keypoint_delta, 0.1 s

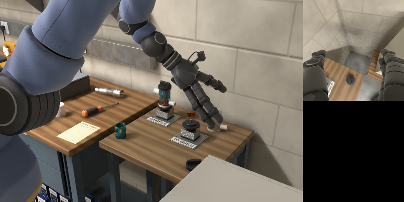R 194 437 904, 73 67 -13, -30 13 -95, 152, tips 0 -92 177, 15 90 178, -15 90 178. Camera 726, -1 43 90, 100 2 0

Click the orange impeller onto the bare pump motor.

R474500558487499519517499511i500500500m500500500
